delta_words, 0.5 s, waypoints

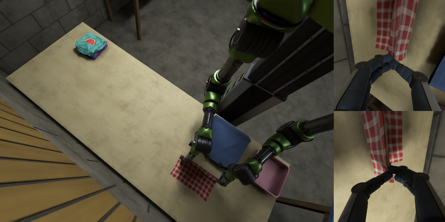R 210 998 76, -28 87 -41, -49 -50 -72, 0, tips 0 -3 142, 12 6 143, -12 17 147. L 397 998 -54, -28 87 -41, 49 50 72, 0, tips 0 8 145, 12 -2 146, -12 -3 147. Base. Camera 1113, 8 93 35, 100 -8 0

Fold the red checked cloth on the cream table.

R left 20 down 27 near 25 tipaway 6 tipright 4 open 1t500505497i500488493m500500500 L left 16 down 28 near 27 tipaway 5 tipright 4t500475485i500517491m500519490 B500500500
